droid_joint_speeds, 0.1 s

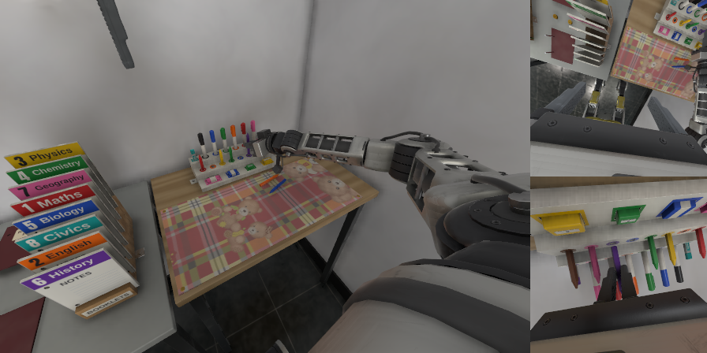R joints 54 60 -67 80 -141 15 38, 648 -368 91, 90 15 -40, -16 99 0, 10. L joints 131 1 -96 55 -53 109 -122, 433 -11 420, 0 0 -100, 0 -100 0, 110. Torso joints 339. Base. Head -36 40. Camera 109 -49 460, 62 -45 -64, -58 -81 0

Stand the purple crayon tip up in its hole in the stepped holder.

[0.01, -0.01, -0.01, -0.02, 0.01, -0.01, -0.01, 0.93, 0.00, 0.00, 0.00, -0.01, 0.00, 0.00, 0.00, 0.00, 0.000, 0.000, 0.000, 0.00, 0.00, 0.00]
